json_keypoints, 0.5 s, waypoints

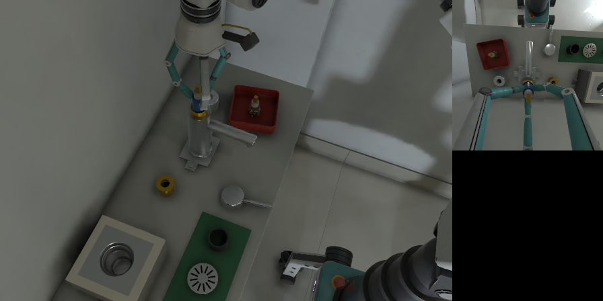R 548 -107 196, 2 2 -100, 50 86 3, 19, tips 0 -14 199, 14 8 199, -15 9 199. Base. Camera 369 355 840, 13 -49 -86, -95 -31 4
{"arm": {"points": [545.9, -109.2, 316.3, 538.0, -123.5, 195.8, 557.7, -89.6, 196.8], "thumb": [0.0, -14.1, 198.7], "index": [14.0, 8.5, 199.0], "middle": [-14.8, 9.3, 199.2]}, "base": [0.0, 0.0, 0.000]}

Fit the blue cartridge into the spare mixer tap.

{"arm": {"points": [546.1, -109.3, 294.1, 541.9, -117.1, 173.8, 554.2, -96.0, 174.5], "thumb": [0.0, -0.2, 194.4], "index": [-7.3, -2.5, 190.4], "middle": [7.0, -2.2, 190.1]}, "base": [0.1, 0.0, 0.000]}
